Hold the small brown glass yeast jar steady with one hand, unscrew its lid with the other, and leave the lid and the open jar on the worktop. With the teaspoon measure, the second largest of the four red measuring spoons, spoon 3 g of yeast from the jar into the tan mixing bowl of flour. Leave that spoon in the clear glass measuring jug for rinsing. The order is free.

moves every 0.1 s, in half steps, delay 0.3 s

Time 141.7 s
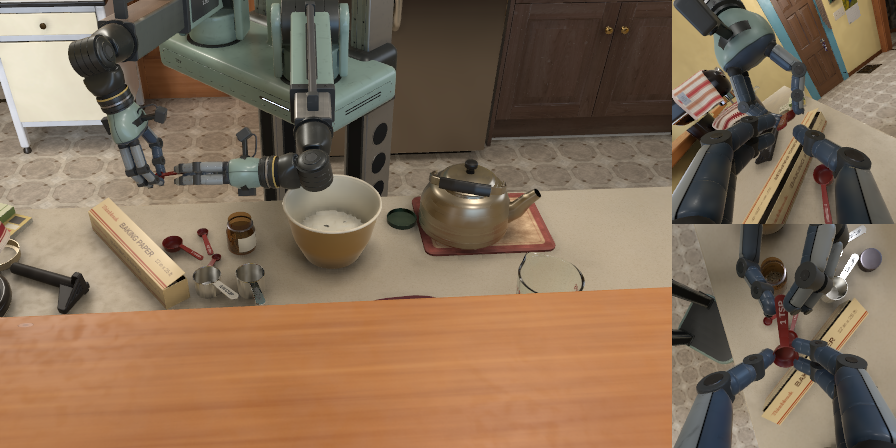C537 R416680520531595496486500401018t500482645i512517646m488518646e400626548 L431679518401513511516559579016t500517645i512484647m488484647e490665536

Lt500495500i500506500m500506500
Lt500496500i500506499m500506499
Lt500496500
Li500501500m500501500
Lt500496498i500503498m500503498
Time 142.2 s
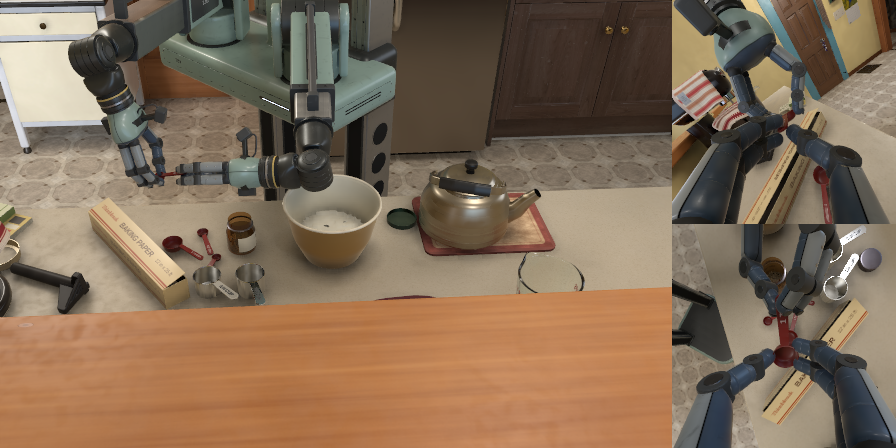C537 R416680520531595496486500401018t500482645i512517647m488517646e400626548 L431678518401513511516559579001t500510645i512492647m488493647e490665536

Lt500492496i500507497m500507497
Lt500489494i500510495m500509495
Lt500491495m500507497
Lt500491496m500507497
Li500509496
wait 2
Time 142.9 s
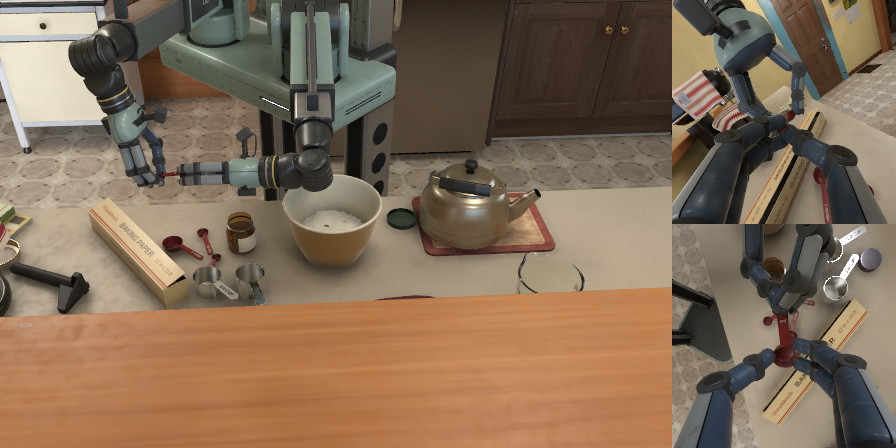C537 R416680520531595496486500401018t500482645i512517647m488517646e401626548 L431679518401513511516559579000t500506644i512495646m488499645e490665536

Rt500503499i500497499m500497499
Rt500499500i500499500m500499500
Rt500498500i500502500m500502500
Rt500496500i500505500m500505500
Rt500491500i500512500m500511500
Rm500509500
Ri500507499
Ri500502499
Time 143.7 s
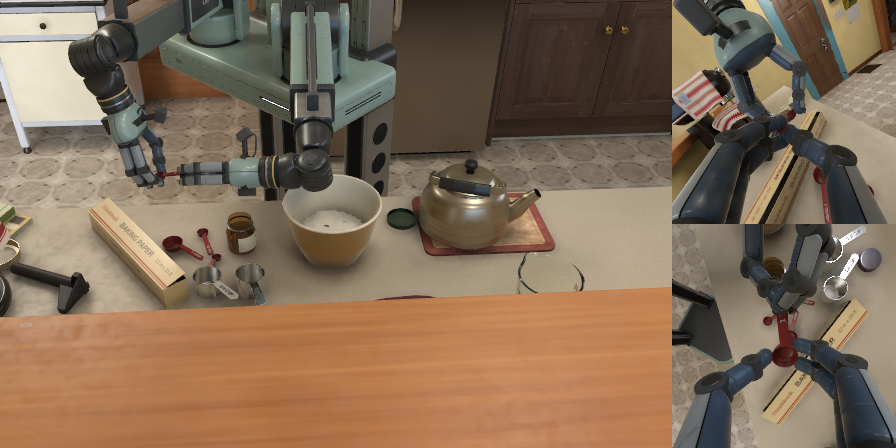C537 R416680520531595496486500401023t500479645i512519647m488519646e400626548 L431679518401513511516559579000t500506644i512495646m488499645e490665536

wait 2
R497496501
R497492503
R493484502
R490474503
R488464509501500498500
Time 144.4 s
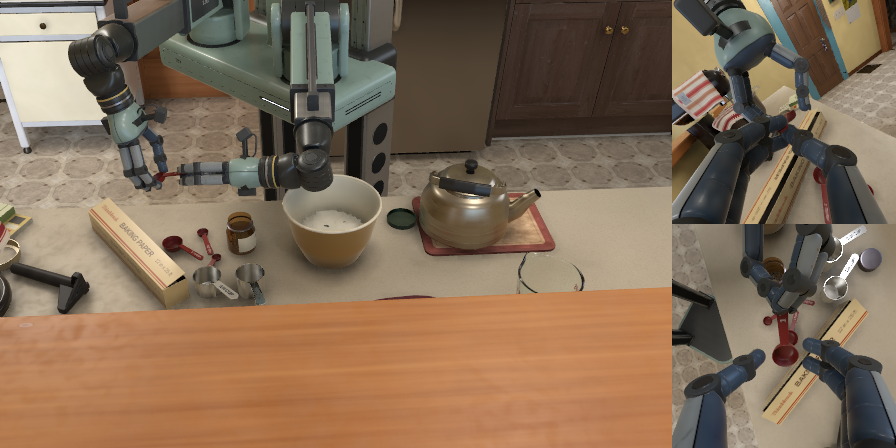C537 R416680520531595496486500401040t500471645i512528646m488528646e400626548 L431678518401513511516559579000t500506644i512495646m488499645e490665536

R489456519499498496500
R495454543499498491500t500488500i500512500m500512500 L502494501
R504458570499496485500t500481500i500519500m500519500 L506488500
R517468598496496475500 L520476499498496499500
R530482622495496466500 L534462495498494499500
